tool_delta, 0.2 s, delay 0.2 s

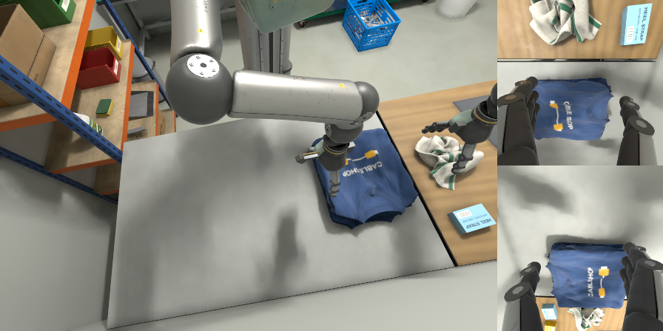R 165 662 281, 1 100 -3, -25 3 97, 126, tips 0 -73 145, 23 73 147, 0 73 146, -23 72 147. L 533 663 342, 0 100 -4, 9 -4 -100, 126, tips 0 73 146, 23 -72 147, 0 -73 147, -23 -73 147. Base. Camera 1709, -9 90 42, 99 10 0

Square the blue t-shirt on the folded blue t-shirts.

R489511469501500504500t500497499i500501500m500502500r500502500 L488489468500500497500t500502500i500498500m500499500r500500500 B500500500
